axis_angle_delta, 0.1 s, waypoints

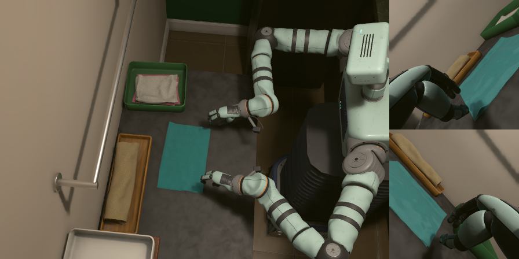R 555 30 74, 42 2 -91, 90 5 42, 22, tips 13 22 104, 17 56 106, 3 57 105. L 558 263 72, 42 -9 -90, -88 19 -43, 22, tips 13 -22 105, 17 -57 105, 3 -57 105. Base. Camera 584 797 1471, 3 -46 -89, -100 -9 2

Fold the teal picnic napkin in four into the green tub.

right rotation: 0.03 0.45 0.89 1.7; gripper: 2.9; thumb: 0.0 -0.5 0.0; index: 0.0 0.6 0.0; middle: 0.0 0.5 0.0
left position: 0.0 -0.2 0.2; rotation: 0.34 0.29 -0.90 2.2; gripper: 2.9; thumb: 0.0 0.5 0.0; index: 0.0 -0.6 0.0; middle: 0.0 -0.6 0.0
base: 0.0 0.0 0.0
